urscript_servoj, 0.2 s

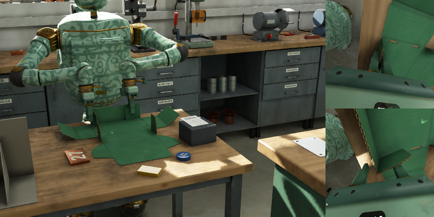R joints 73 35 -78 115 98 -113 23, 452 -118 39, 12 1 -99, 99 0 12, 62. L joints 89 29 -95 113 99 -101 29, 449 85 44, 13 1 -99, 99 2 13, 9. Torso joints 256. Base. Camera 2154 -379 644, -89 32 -32, 35 94 -2
servoj([1.2799, 0.6031, -1.3652, 1.9988, 1.7133, -1.9758, 0.4064]) # right
rq_move(112) # right
servoj([1.5450, 0.4998, -1.6638, 1.9695, 1.7237, -1.7663, 0.5008]) # left
rq_move(234) # left
set_torso([0.256])
set_base([0.000, 0.000, 0.0000])

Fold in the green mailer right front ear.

servoj([1.3100, 0.5100, -1.3950, 1.9631, 1.7356, -2.0176, 0.4870]) # right
rq_move(121) # right
servoj([1.5393, 0.4995, -1.6646, 1.9643, 1.7210, -1.7634, 0.4885]) # left
rq_move(244) # left
set_base([0.000, 0.000, 0.0001])
